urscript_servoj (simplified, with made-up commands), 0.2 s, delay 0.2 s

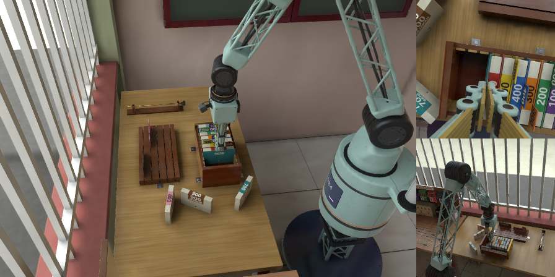R joints 13 26 128 0 26 -13, 590 -126 147, 0 0 -100, 1 -100 0, 1. Torso joints 91. Base. Camera 798 876 1156, -12 -71 -69, -99 14 2
servoj([0.2220, 0.4474, 2.2304, 0.0032, 0.4593, -0.2314])
rq_move(254)
set_torso([0.091])
set_base([0.000, 0.000, 0.0000])

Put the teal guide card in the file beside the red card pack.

servoj([0.2216, 0.4517, 2.2276, 0.0014, 0.4617, -0.2295])
rq_move(255)
set_base([0.000, 0.000, 0.0001])
